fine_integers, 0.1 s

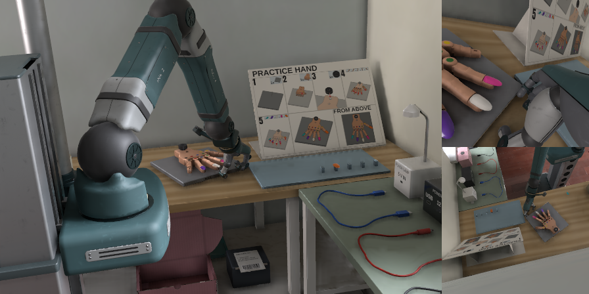R 384 502 6, -15 27 -95, 84 54 2, 37, tips 15 10 114, 15 82 114, 6 44 75. Base. Camera 110 -938 591, 16 93 -32, 98 -19 -6
38437,50197,622,-13721,-25167,-2428,3744,1474,1033,11365,1452,8172,11433,602,4381,7454,0,0,0

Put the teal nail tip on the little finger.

38561,51397,694,-13232,-25735,-2184,3760,1444,1059,11363,1529,8256,11487,600,4381,7465,3,0,-8
